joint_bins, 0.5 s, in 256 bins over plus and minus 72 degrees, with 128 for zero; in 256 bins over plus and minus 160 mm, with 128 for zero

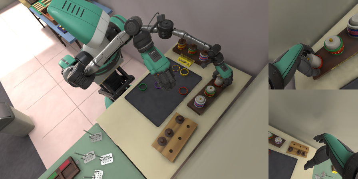R joints 133 6 -76 52 -106 102 -128, 586 -17 471, 0 0 -100, 99 -17 0, 96, tips 15 -12 123, 21 106 124, 4 106 125, -13 107 122, -28 104 102. L joints 92 40 -85 43 92 -48 -12, 732 367 63, 1 2 -100, -98 20 -1, 63, tips 15 -6 124, 21 -84 125, 4 -85 126, -12 -79 122, -28 -82 110. Torso joints 203. Base. Camera 816 -288 985, -46 26 -85, 73 66 -20

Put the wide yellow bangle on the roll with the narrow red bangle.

128 128 128 128 128 128 128 255 128 128 128 128 128 128 128 128 128 128 128 128 128 128 128 139 154 126 169 128 116 136 186 128 128 128 128 127 128 128 127 128 128 125 128 128 125 127 128 128 128 128
